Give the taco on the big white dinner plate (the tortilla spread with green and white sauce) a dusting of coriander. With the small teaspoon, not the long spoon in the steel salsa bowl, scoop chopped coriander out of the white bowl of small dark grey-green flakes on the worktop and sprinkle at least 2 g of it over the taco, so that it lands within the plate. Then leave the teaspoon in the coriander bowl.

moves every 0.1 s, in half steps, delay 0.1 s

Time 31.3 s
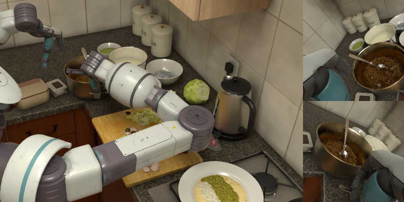C537 R455757607500600503517497599000t524547632i528568635m508555585e541717508 L407729628500600500466500406119t522514652i530370654m506370654e288711592

hold
R500500500
R502500501500500500500
R503498504
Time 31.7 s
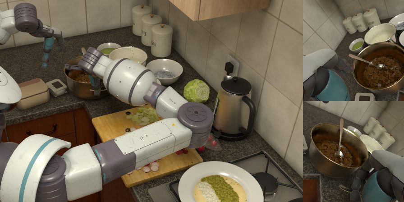C537 R455756607501600503519497598000t524547632i528568635m508555585e540716508 L407729628500600500466500406119t522514652i530370654m506370654e288711592

R512496521499504502500
R523492544497508501500
R537490571496514503500e482490529
R545488591498518504500e475488537
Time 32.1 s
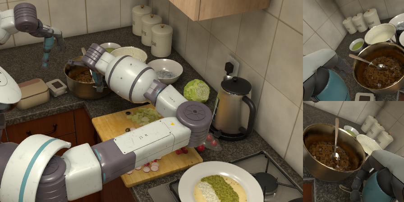C537 R459754616500600501525499597000t524547632i528568635m508555585e538716512 L407729628500600500466500406119t522514652i530370654m506370654e288711592

R553488601497520505500e475492537
R555488602499520506500
R558490601502520505500t501502500i501496498
R558494601505520504500e470502539
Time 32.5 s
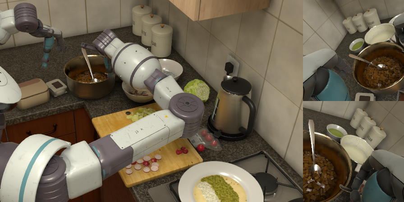C537 R469752634496600500537502593000t524547632i528568635m508555585e534715518 L407729628500600500466500406119t522514652i530370654m506370654e288711592

R558498601504520506500e467500540
R558500601505520507500e465502541
R560502600507520508500e461506543
R562504601507522508500e457506543
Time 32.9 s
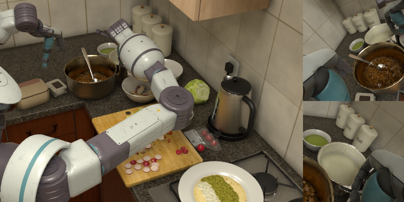C537 R481751655490600502549503587000t524547633i528568635m508555585e526715528 L407729628500600500466500406119t522514652i530370654m506370654e288711592

R563506599508522511500e454506544
R562510597512522512500
R564522593515522516500
R561536585517522519500
